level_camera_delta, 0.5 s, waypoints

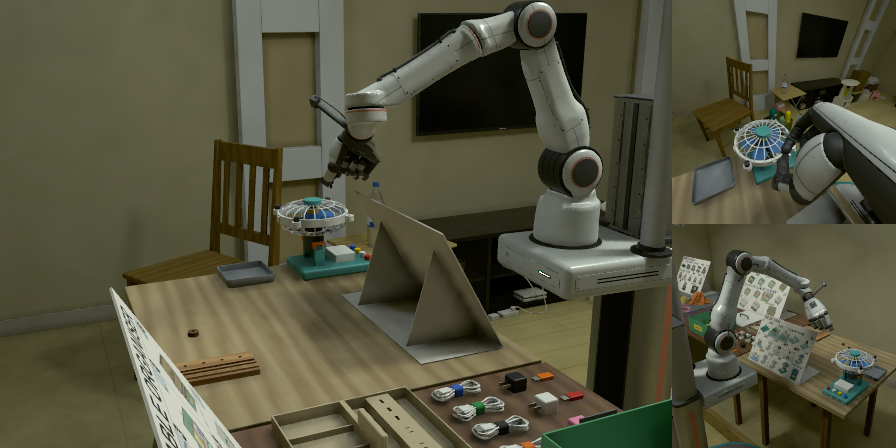R -21 351 1706, -45 86 25, 37 -7 93, 1, tips 24 50 155, 26 80 157, 9 64 90, -14 60 80, -31 60 73. Base. Camera 631, 0 26 97, 100 1 0

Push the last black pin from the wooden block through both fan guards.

R553558585500501499499t502512495i501490495m500500501r500500500l500500500 B500500500
